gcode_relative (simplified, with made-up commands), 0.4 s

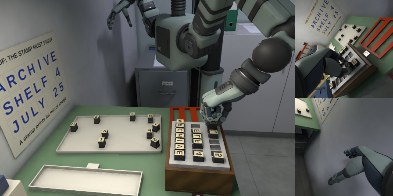R 282 -139 251, 0 0 -100, 100 0 0, 81, tips 13 -10 103, 18 89 104, 3 90 105, -11 90 102. L 240 538 107, 0 0 -100, -88 48 0, 6, tips 13 -26 104, 13 -52 105, 6 -37 53, -9 -36 47. Base. Camera 547 906 425, -30 -83 -47, -93 37 -5

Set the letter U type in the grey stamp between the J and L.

T2 G91 G1 X0.5 Y0.1 Z-4.8 A-0.1 B0.3 C0.0 S0.0
